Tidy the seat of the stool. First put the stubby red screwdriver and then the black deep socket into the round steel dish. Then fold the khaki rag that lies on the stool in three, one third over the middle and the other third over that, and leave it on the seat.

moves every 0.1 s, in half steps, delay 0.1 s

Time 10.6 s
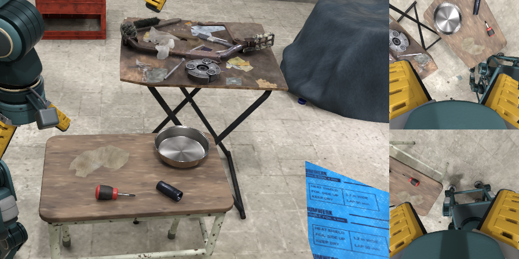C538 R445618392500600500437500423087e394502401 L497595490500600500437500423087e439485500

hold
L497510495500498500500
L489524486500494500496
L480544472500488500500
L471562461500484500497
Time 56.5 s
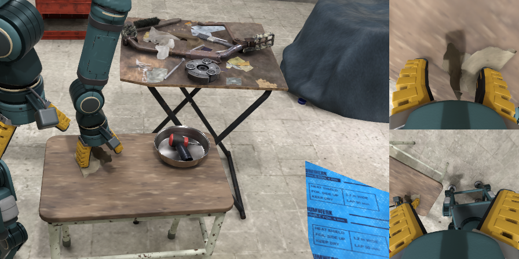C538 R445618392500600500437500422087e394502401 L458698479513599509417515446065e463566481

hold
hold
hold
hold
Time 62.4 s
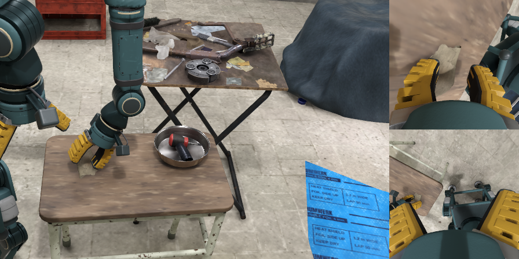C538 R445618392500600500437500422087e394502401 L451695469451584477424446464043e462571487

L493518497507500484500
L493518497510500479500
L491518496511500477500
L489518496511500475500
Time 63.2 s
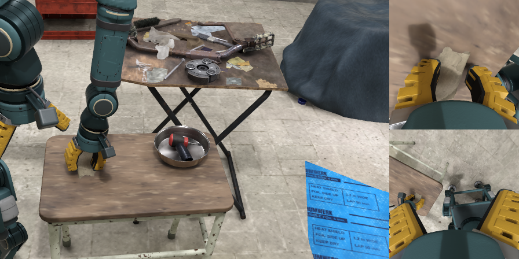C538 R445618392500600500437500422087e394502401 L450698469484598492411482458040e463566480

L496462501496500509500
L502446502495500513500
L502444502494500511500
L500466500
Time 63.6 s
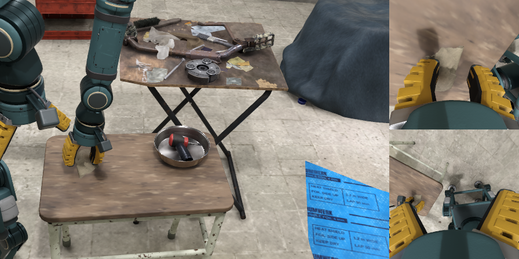C538 R445618392500600500437500423087e394502401 L449691469481598491412479458043e464560481

L500488500
hold
hold
hold
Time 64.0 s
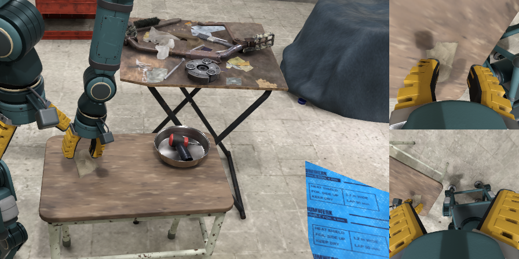C538 R445618392500600500437500422087e394502401 L449687469478597490412476459043e464555482

hold
hold
hold
hold
L496498517495500513500
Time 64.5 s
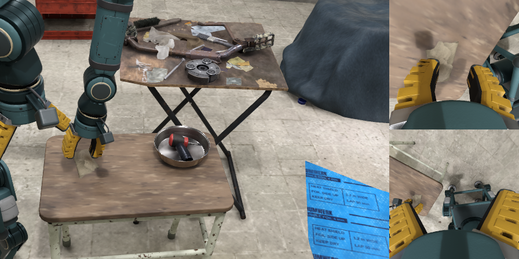C538 R445618392500600500437500422087e394502401 L449687469478597490412476459043e464556482

L491498535489502525500
L489502545486502530500
L485510544486500530500e494530548
L490516531489500525500e493540526
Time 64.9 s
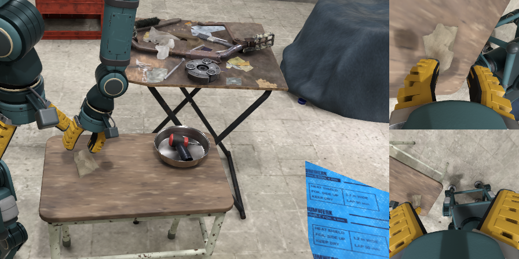C538 R445618392500600500437500423087e394502401 L447687476462591482418458462043e464558490

L497522515492500518500
L499526506
R500500500 L498528500498500502500
L498530498
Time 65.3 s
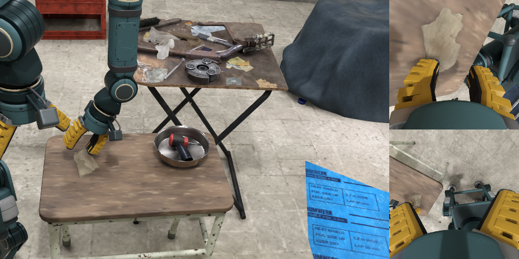C538 R445618392500600500437500422087e394502401 L446692479452585478423447464043e462566494

L498530498
L498520500504500491500
L495518497508500482500
L493518497511500477500
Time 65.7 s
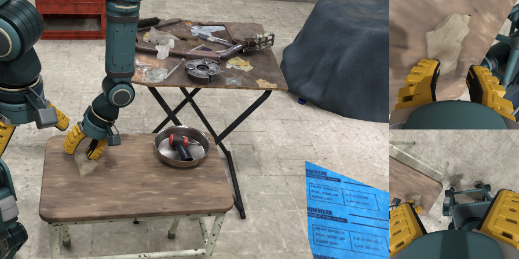C538 R445617392500600500437500422087e394502401 L446696479458589481419454463041e462568493

L491520496513500475500
L491518496512500473500
L491514496511500475500
L491492496508500482500
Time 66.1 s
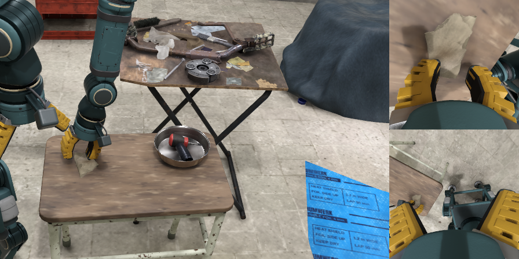C538 R445618392500600500437500422087e394502401 L445698478476596489413473459041e462567491

L493468497506500490500
L498456498505500493500
L501458494505500493500
L501474477
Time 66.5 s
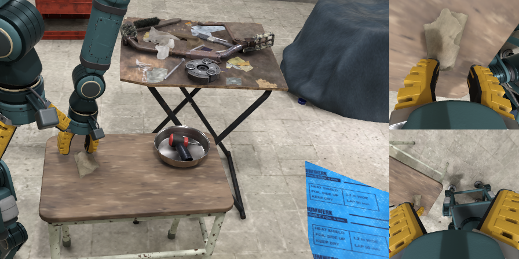C538 R445618392500600500437500422087e394502401 L444691478484599493411483458043e464561490

L504488460
L508498451
L511506455
L508518472
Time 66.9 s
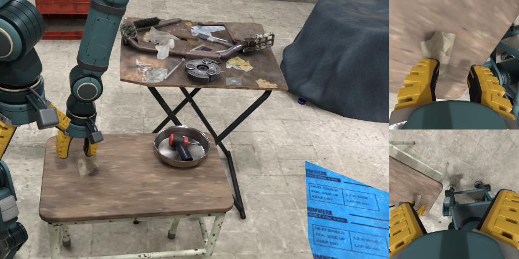C538 R445618392500600500437500422087e394502401 L445689470485599494411484458043e464557482

L503528487
L502532498
L498532502
L498532502
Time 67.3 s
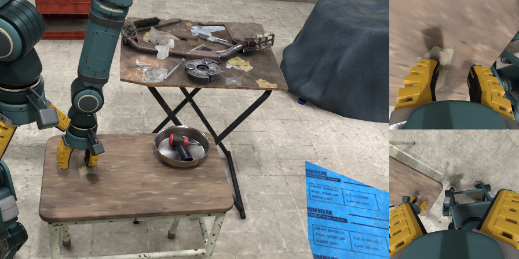C538 R445618392500600500437500422087e394502401 L446695467485599494411484458043e463564478

L498530500500500498500
L500518498
L495512497500500500500
L495514497505500493500
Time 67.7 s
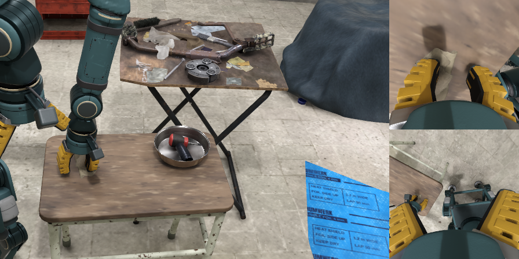C538 R445617392500600500437500422087e394502401 L446698467487599494410486458042e462566478

L493516497507500484500
L493514497504502489500
hold
L496512499498500502500
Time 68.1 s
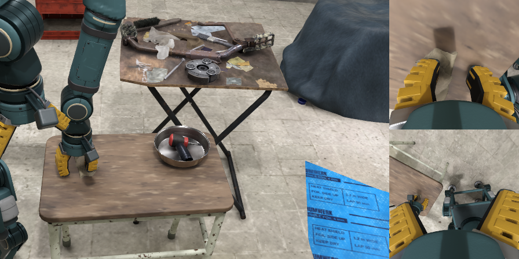C538 R445618392500600500437500422087e394502401 L446699467496600498409496458042e462567475

hold
L496508499499500504507e500506508
L496496499
L496478499498500502510
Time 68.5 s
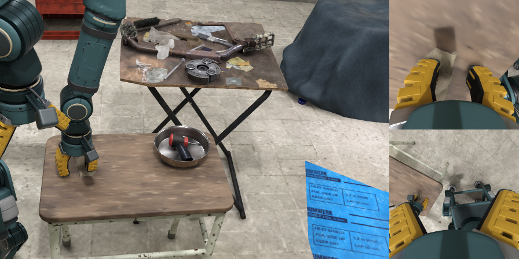C538 R445618392500600500437500423087e394502401 L446699467496600499409496458042e462567475

L500456500500500500507
L502438502500500500518
L506426509500500498500
L508420519502500498526
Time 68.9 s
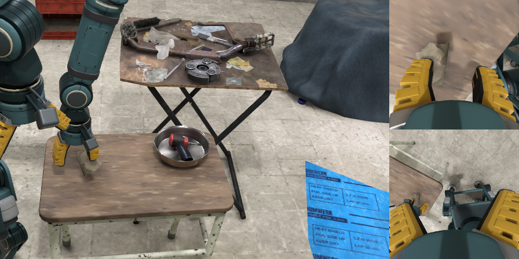C538 R445618392500600500437500422087e394502401 L446688467496600498409496458054e463559476

L512424528502500498500
L513436532502500498519
L513450530
L509468521
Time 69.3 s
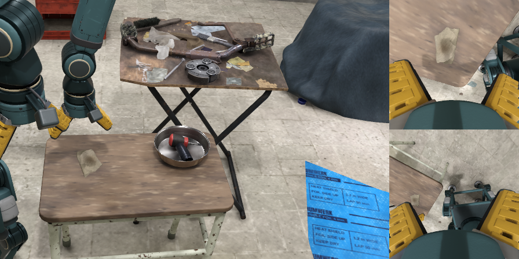C538 R445618392500600500437500423087e394502401 L448673473499600499409498458087e464543480

L504484509
hold
L500500500
hold
